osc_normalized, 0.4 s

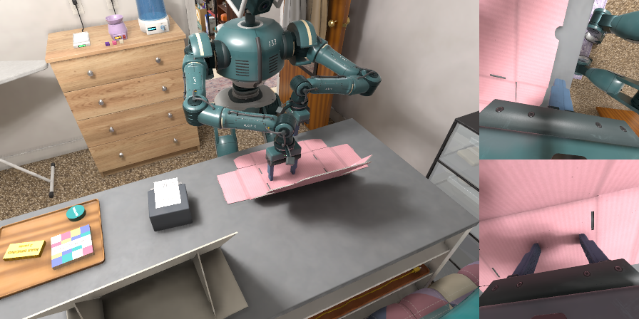R 510 -27 15, 1 0 -100, 10 -100 0, 76. L 325 95 40, -1 -1 -100, -100 -9 1, 0. Base. Camera 1260 -352 805, -73 17 -66, 25 97 -3

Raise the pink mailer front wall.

[0.000, 0.000, 0.000, 0.000, 0.000, 0.000, -0.38, 0.027, -0.002, -0.178, 0.007, -0.017, -0.035, 0.99, 0.000, 0.000, 0.000]
